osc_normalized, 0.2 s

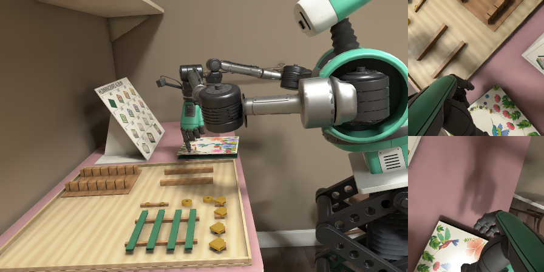R 584 -295 88, 5 64 -77, 0 -77 -64, 70, tips 15 4 124, 21 89 125, 4 89 125, -13 90 122, -27 90 109. L 579 -84 87, 11 -64 -76, 5 -76 65, 67, tips 15 8 124, 15 -103 125, 6 -43 75, -10 -40 67, -21 -39 60. Base. Camera 181 981 385, 31 -92 -26, -95 -30 -7

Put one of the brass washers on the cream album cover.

[0.000, 0.000, 0.000, 0.000, 0.000, 0.000, -0.45, 0.000, 0.000, 0.000, 0.000, 0.000, 0.000, 0.000, 0.000, 0.000, 0.000, 0.000, 0.000, 0.000, 0.000, 0.000, 0.001, 0.219, 0.008, 0.090, -0.051, -0.183, 0.01, 0.003, -0.043, -0.025, 0.000, 0.049, -0.001, 0.000, 0.000, 0.000, 0.000, 0.000, 0.000, 0.000, 0.000, 0.000, 0.000, 0.000, 0.000]
